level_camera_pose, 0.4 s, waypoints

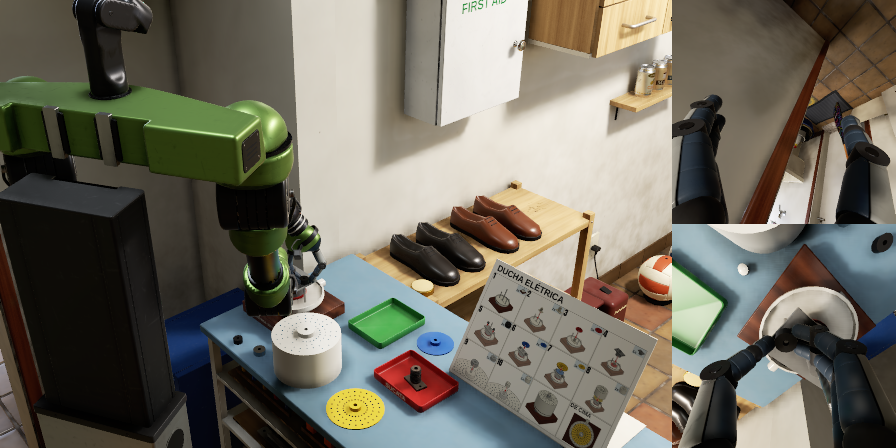R -103 1127 1723, 0 100 0, -100 0 5, 19, tips 0 -18 145, 12 17 147, -12 18 147. L -855 1017 1924, -21 88 43, -37 33 -87, 126, tips 0 75 145, 12 -74 147, -12 -74 147. Base. Camera 2129, -1 49 87, 100 2 0
R474782681500600500400500505019t500500500i500500500m500500500 L286754731479588543463533413126t500500500i500500500m500500500 B500500500

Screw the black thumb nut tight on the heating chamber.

R474782681500600500440500420026t500497500i500505500m500504500 L286754731479588543463533414126 B500501500
